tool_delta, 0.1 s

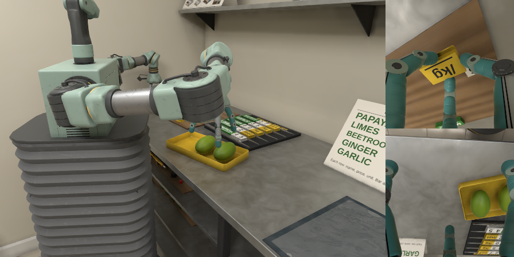R 69 335 833, 0 100 0, -7 0 100, 142, tips 0 -82 147, 71 41 147, -71 41 147. L -241 436 1709, 0 100 1, -60 0 80, 37, tips 0 25 146, 24 -13 146, -23 -13 146. Base. Camera 523, 0 36 93, 100 0 0

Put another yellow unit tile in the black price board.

R500500500500500500500 L493425478500501501485t500492497i490505496m511505496 B500500500
